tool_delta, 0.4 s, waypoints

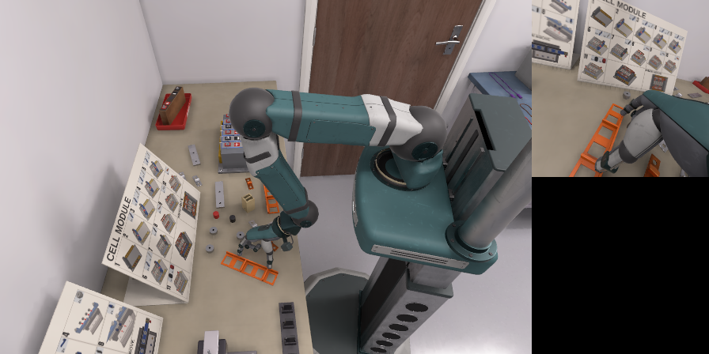R -45 901 483, -16 92 -34, -90 0 43, 59, tips 15 -4 124, 16 97 125, 6 43 74. Base. Camera 936, -1 74 67, 100 1 0

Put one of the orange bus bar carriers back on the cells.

R506495510501500497499t500500500i500500500m500500499 B500500500
